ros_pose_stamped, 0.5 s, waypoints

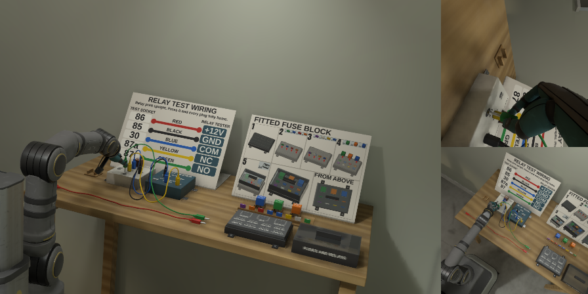R 561 36 82, 66 -41 -63, 57 82 7, 0, tips 13 32 104, 13 50 105, 6 38 52. Base. Camera -913 -712 640, 93 26 -27, 30 -95 11
pose: {position: {x: 0.5612, y: 0.0355, z: 0.0819}, orientation: {x: 0.287, y: 0.855, z: -0.100, w: 0.421}}
gripper: {position: 0.0000}
thumb: {thumb_x: 0.0131, thumb_y: 0.0320, thumb_z: 0.1035}
index: {index_x: 0.0131, index_y: 0.0502, index_z: 0.1047}
middle: {middle_x: 0.0056, middle_y: 0.0376, middle_z: 0.0524}
base: {forward: 0.0000, left: 0.0000, turn_left: 0.000}

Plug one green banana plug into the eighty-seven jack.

pose: {position: {x: 0.5593, y: 0.0349, z: 0.0719}, orientation: {x: 0.282, y: 0.865, z: -0.111, w: 0.400}}
gripper: {position: 0.0004}
thumb: {thumb_x: 0.0166, thumb_y: 0.0555, thumb_z: 0.0926}
index: {index_x: 0.0180, index_y: 0.0268, index_z: 0.0932}
middle: {middle_x: 0.0055, middle_y: 0.0376, middle_z: 0.0523}
base: {forward: 0.0001, left: 0.0000, turn_left: -0.001}
